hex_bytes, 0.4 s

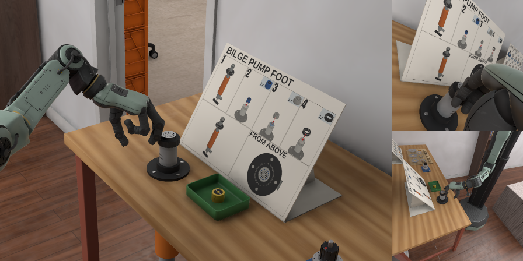R -114 827 1405, 22 98 -3, 97 -22 -9, 53, tips 19 16 149, 30 88 149, 6 88 148, -13 48 79. Base. Camera 918, 2 50 87, 100 -3 0

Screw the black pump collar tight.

97F93E84780C83C71772080080080080385080880485180E800800800801800803
